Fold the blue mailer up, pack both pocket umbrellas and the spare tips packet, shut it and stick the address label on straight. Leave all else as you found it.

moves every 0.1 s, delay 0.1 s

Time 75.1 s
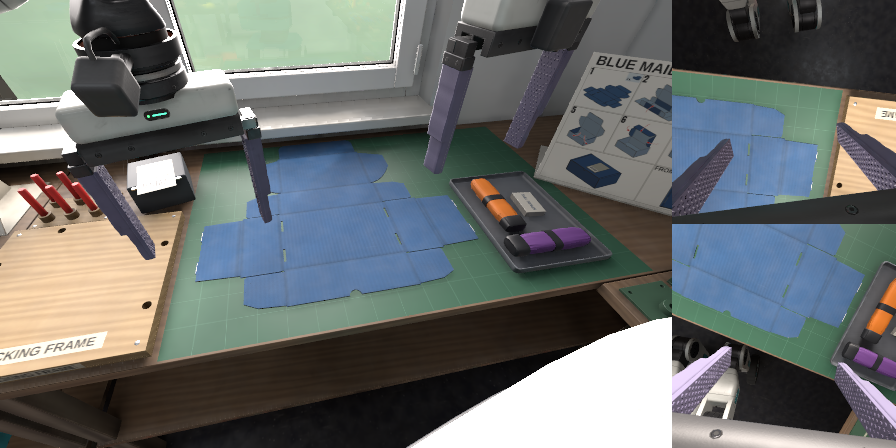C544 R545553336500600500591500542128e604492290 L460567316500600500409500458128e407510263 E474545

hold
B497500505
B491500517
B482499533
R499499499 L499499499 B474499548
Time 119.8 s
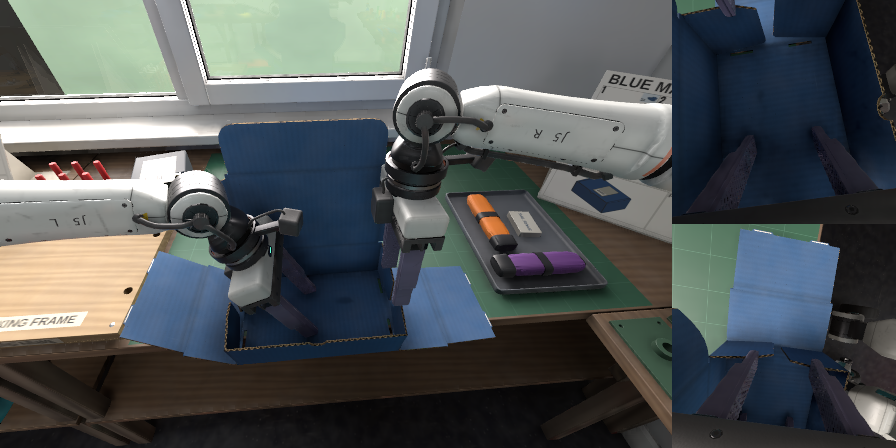C543 R522597320500600492508492401058e592535300 L488615319541591503507500400070e394536286 E495543

R498511506505500500500
R499512505504500501500
R500512504502500501500
hold
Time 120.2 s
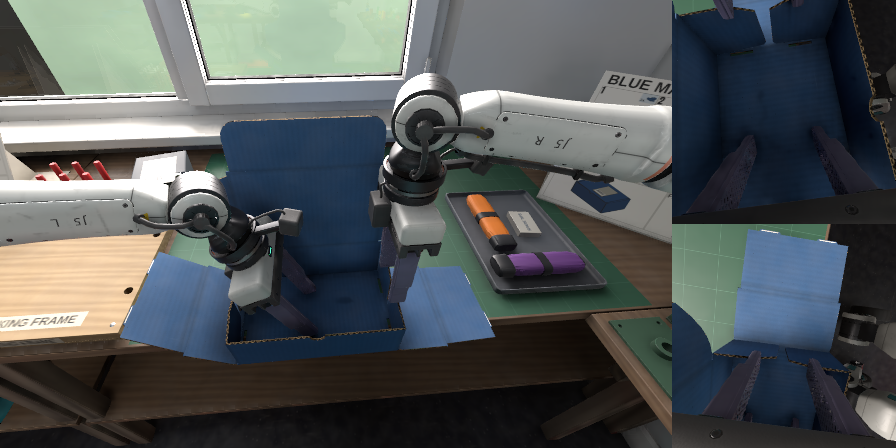C543 R521598322500600499507499400057e592535300 L488615319541591503507500400070e394536287 E495543

hold
hold
L497497499
L494481498
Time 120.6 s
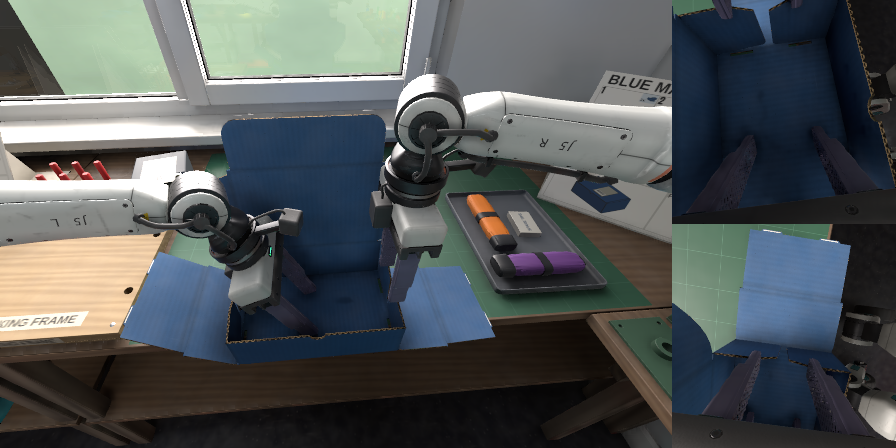C543 R521598322500600500507500400057e593535300 L488615319541591503507500400070e394536287 E495543

L492458499
L488447497500499500460
L480448495501498498460e478477478
L470455493501496494460e466485465
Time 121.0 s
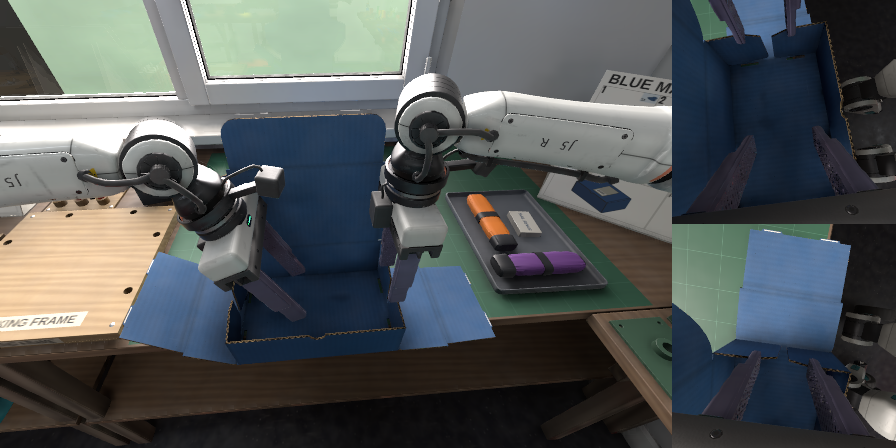C543 R521598322499600500507500400057e593534299 L483596317541591504508501400070e389529283 E495543

L459469491502494490500
L450482489503492488460
L446488489503491487465
L445489489503490487500
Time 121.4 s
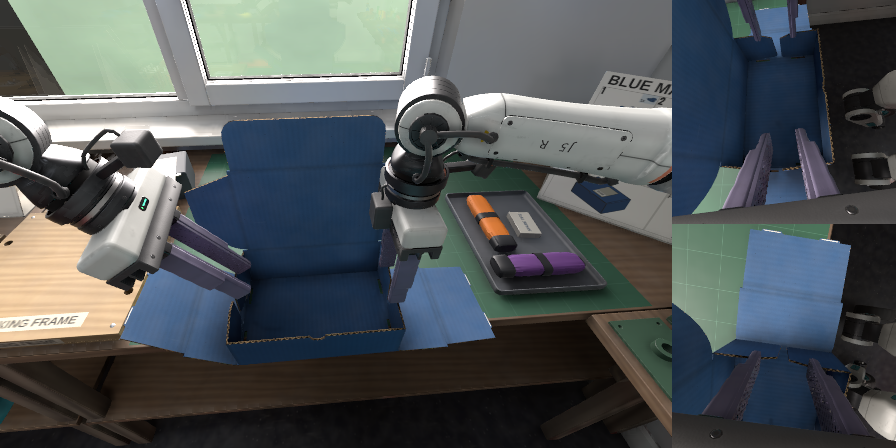C543 R521598322499600500507500400057e593535299 L464584313554583514519504402030e371529262 E495543

L445490489503490487500
L445490489504491487500
L445494487504491487500
L445500486504490487500
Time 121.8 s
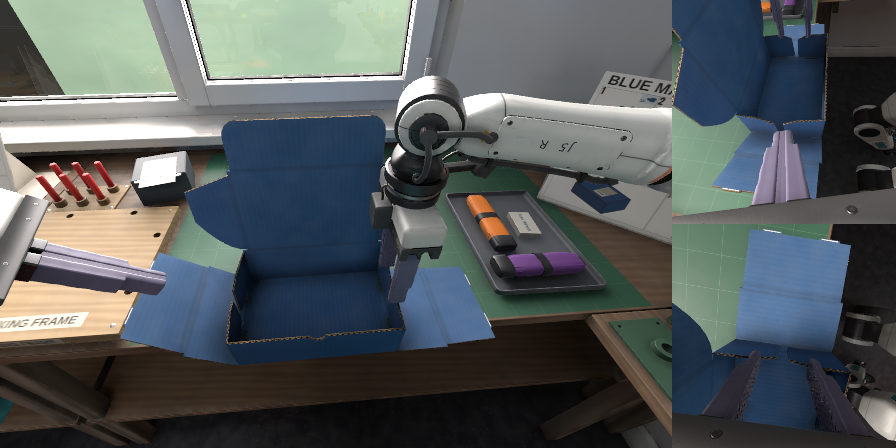C543 R521598322499600500507500400057e593535299 L440579307567569527534504406000e360536227 E495543

Re499505502 L449512484503490487500e510511440
L455525483503491488500
L465537484503494490500
L475547486502496494500
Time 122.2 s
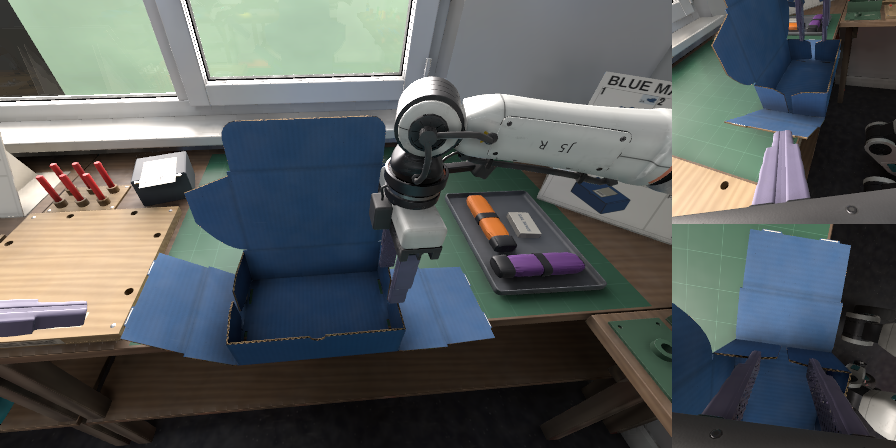C543 R521598322500600500507501400057e593535299 L418586300574553541548501412000e363541200 E495543

L492554493500498497500
L510553500e495503514
L531533507e494503518
L545507513503501502540e494498520
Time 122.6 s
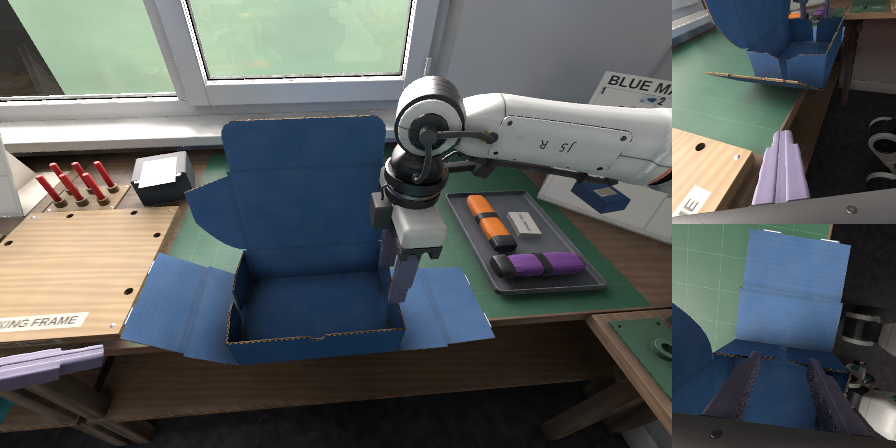C543 R521598322500600500507501400057e593535299 L418607297575549543550499414000e363542199 E495543

L539485516516510505540e495497520
L526474516530521507540e495498520
L520477514537526508540
L519486511538527508528
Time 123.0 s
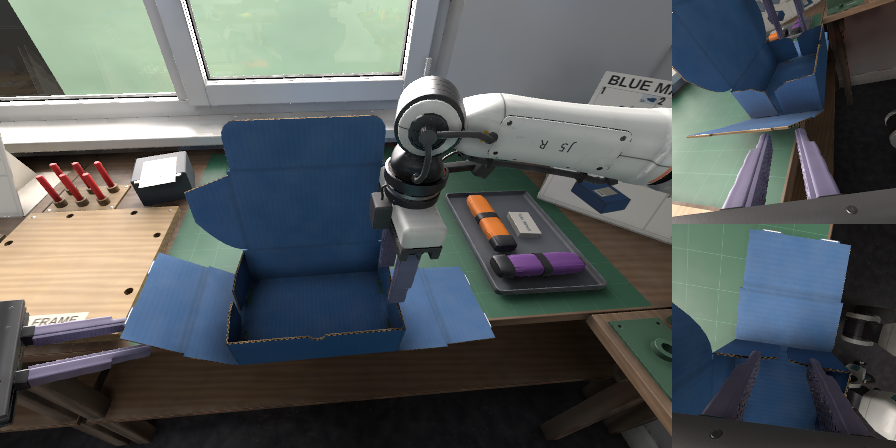C543 R521598322500600501507501400057e593535299 L433600303581541541530530410041e361542208 E495543

L518493509539527508500
R501512502498500499496 L516497508536525507500
L511499506524516505500e501498525
R501512501498500500500 L505500503512507503500e501501509
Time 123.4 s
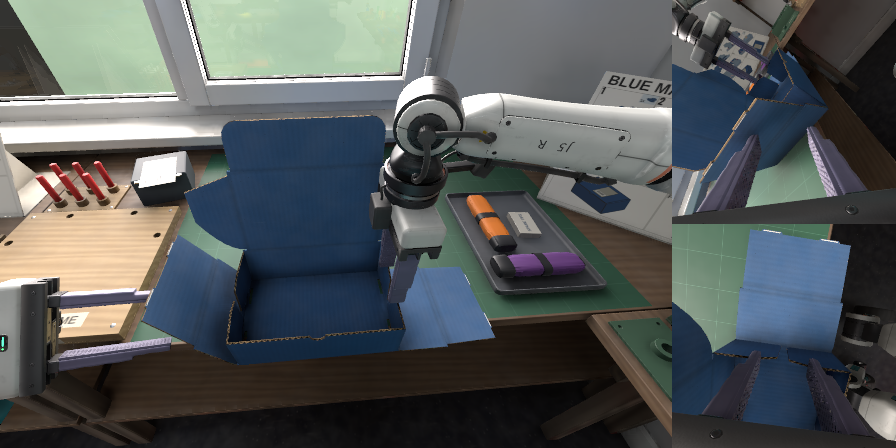C543 R521598322500600500507500400057e593535299 L440597306591531528494576435058e360539224 E495543

L502501502505503501500e501501503
R501512501497500500500 L502501502504503501500
L502501502504503501500
L502500502504503501500
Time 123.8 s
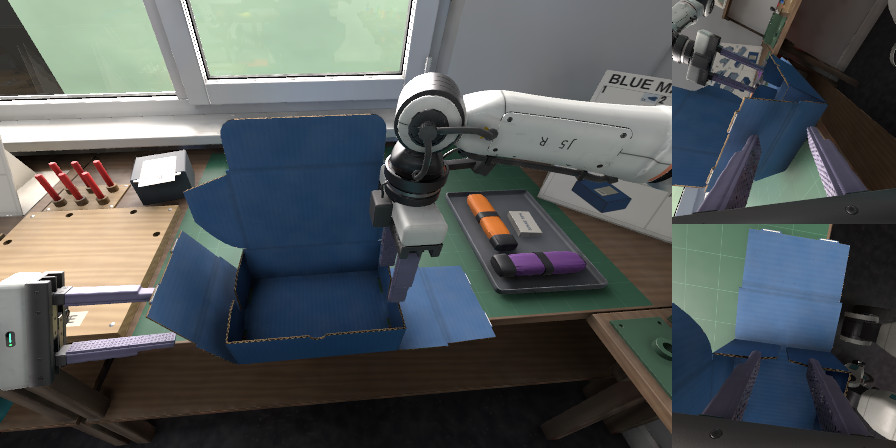C543 R521597322500600499507499400057e593534299 L441597307592530525489581443058e360539227 E495543

L503501502504503501500
L503502502504503501500
R500511501498500499500 L502502502504503501500
L502501502504503501500
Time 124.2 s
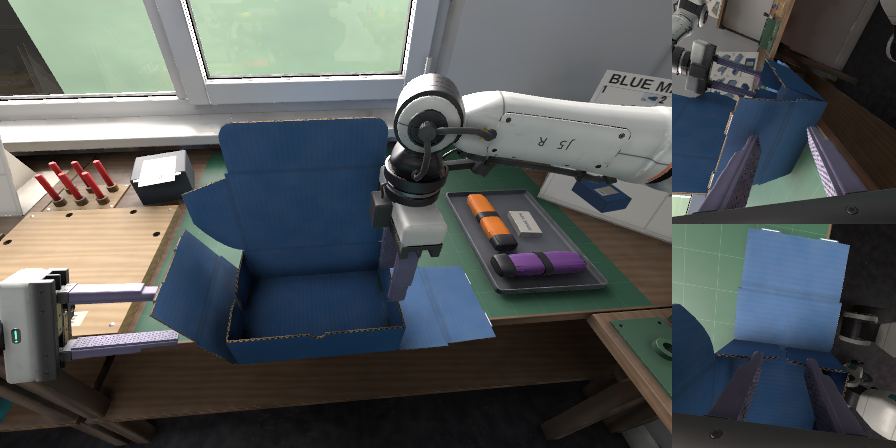C543 R521598321500600499508499400051e593535299 L443596307593530523485585449058e360541228 E495543

R501511501498500500500 L502501502504503500500
L502501502505503500500e502512499
R501511501498500500500 L502501501505503501500e502517494
L502501502505503501500
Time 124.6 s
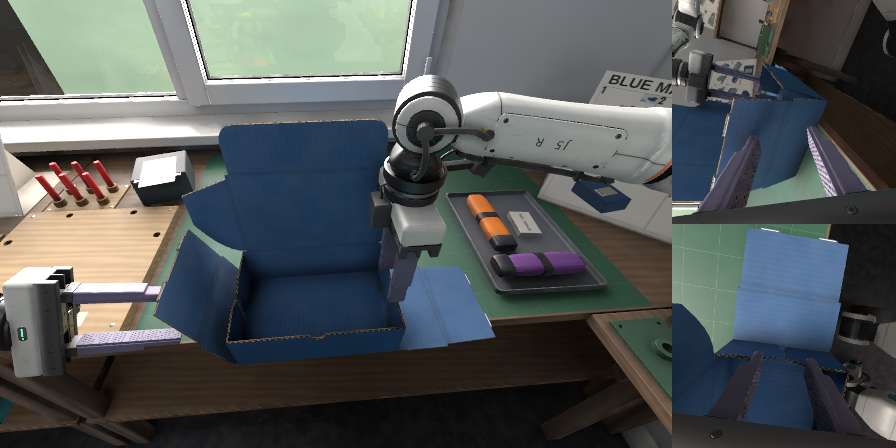C543 R521598321500600498508498400051e592535299 L443597307593529520482588455058e360546228 E495543

L502501502505503501500e502514498
R501511501498500500500 L502500503504503501500
L502501502504502501500e502510500
R501512501498500499500 L505501503508505501500e504520500
